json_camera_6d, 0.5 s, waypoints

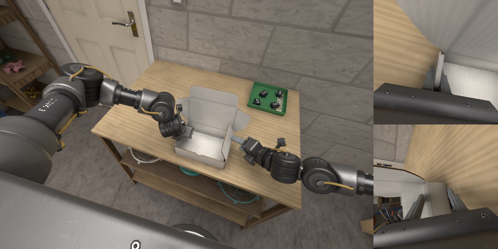R 212 77 686, -38 -24 89, 63 64 44, 57. L -10 35 786, 21 15 97, 93 28 -24, 9. Base. Head 15 52. Camera 666, 0 -61 -79
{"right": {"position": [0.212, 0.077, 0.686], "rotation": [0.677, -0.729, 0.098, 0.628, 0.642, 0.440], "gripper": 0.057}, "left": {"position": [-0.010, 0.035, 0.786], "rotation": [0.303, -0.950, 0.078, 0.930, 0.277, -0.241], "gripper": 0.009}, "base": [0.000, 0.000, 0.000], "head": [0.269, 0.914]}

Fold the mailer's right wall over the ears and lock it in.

{"right": {"position": [0.175, 0.071, 0.701], "rotation": [0.600, -0.798, 0.060, 0.754, 0.589, 0.292], "gripper": 0.047}, "left": {"position": [-0.011, 0.037, 0.790], "rotation": [0.310, -0.949, 0.062, 0.930, 0.289, -0.227], "gripper": 0.000}, "base": [0.000, 0.000, 0.000], "head": [0.269, 0.914]}
